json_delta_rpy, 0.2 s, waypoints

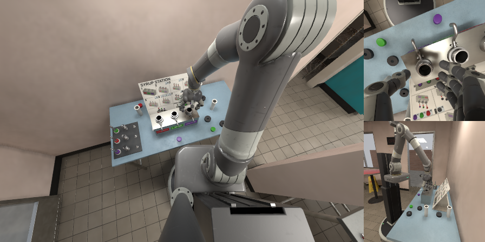R 462 97 186, -1 5 -100, 12 99 5, 68, tips 0 -46 176, 30 44 178, 0 45 178, -30 44 178. Base. Head 0 63. Camera 3 156 881, 45 0 -89, -1 -100 0

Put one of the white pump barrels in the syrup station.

{"arm": {"position": {"x": 0.5, "y": 0.0, "z": 20.6}, "rotation": {"roll": 0.0, "pitch": 0.1, "yaw": 0.0}, "thumb": {"thumb_x": 0.0, "thumb_y": -1.0, "thumb_z": 0.0}, "index": {"index_x": 0.0, "index_y": 0.4, "index_z": 0.0}, "middle": {"middle_x": 0.0, "middle_y": 0.4, "middle_z": 0.0}, "ring": {"ring_x": 0.0, "ring_y": 0.3, "ring_z": 0.0}}}
